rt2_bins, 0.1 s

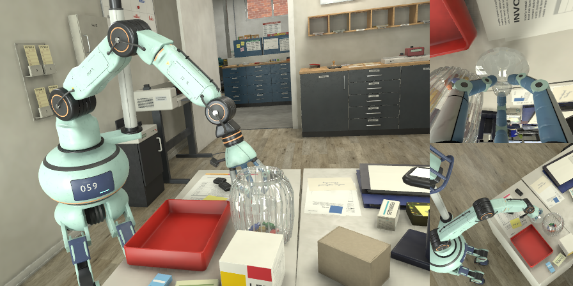R 532 370 69, 27 18 -94, -7 98 17, 28, tips 0 -17 146, 18 11 146, -24 14 146. Camera 1274 -132 467, -85 45 -26, 49 87 -10

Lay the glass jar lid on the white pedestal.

0 128 128 123 128 128 128 231 128 128 128 128 128 128 128 128 128
